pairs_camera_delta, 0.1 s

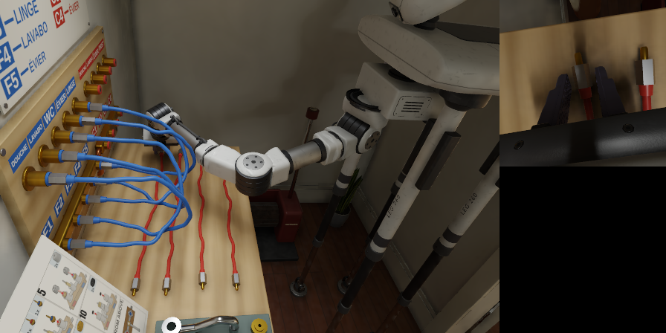R -321 -59 1163, -22 42 88, 97 -4 26, 29. Camera 709, 12 -79 -60

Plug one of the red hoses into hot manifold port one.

position x=-2 y=+3 z=+5 rotation rx=-0.1 ry=+0.2 rz=+0.2 grip=-29
